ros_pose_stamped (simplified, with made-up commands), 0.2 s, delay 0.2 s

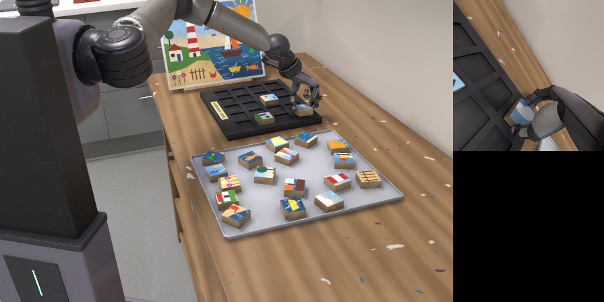R 489 -472 41, -14 3 -99, 52 -85 -9, 39, tips 13 13 105, 20 65 105, 6 65 105, -8 36 47. Base. Camera -721 -599 610, 83 25 -51, 26 -96 -5
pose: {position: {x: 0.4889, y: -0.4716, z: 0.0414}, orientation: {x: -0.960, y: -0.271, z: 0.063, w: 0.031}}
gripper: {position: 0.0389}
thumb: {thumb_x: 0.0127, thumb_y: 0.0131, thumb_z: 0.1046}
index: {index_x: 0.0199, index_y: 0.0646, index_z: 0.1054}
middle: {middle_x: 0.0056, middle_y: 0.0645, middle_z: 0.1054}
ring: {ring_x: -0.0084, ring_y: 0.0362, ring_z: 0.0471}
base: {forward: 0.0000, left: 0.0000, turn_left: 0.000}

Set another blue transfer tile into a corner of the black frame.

pose: {position: {x: 0.4903, y: -0.4722, z: 0.0353}, orientation: {x: -0.961, y: -0.277, z: 0.007, w: -0.001}}
gripper: {position: 0.0241}
thumb: {thumb_x: 0.0135, thumb_y: 0.0236, thumb_z: 0.1026}
index: {index_x: 0.0188, index_y: 0.0586, index_z: 0.1044}
middle: {middle_x: 0.0046, middle_y: 0.0575, middle_z: 0.1034}
ring: {ring_x: -0.0084, ring_y: 0.0362, ring_z: 0.0470}
